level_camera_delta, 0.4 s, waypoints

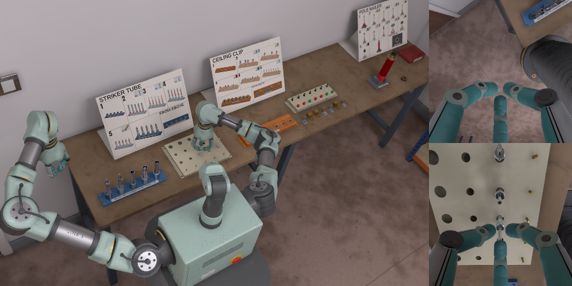R 126 1609 1261, 0 100 0, 2 0 -100, 16, tips 0 -16 147, 14 8 147, -14 8 147. L -389 1298 872, 0 100 0, 85 0 52, 9, tips 0 13 147, 11 -6 146, -11 -6 147. Base. Camera 1687, 9 78 62, 99 -11 0

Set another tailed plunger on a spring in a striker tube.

R499499500500500500484t500509500i490494500m509495500 L500500500500500500501t500500500i500500500m500500500 B500500500
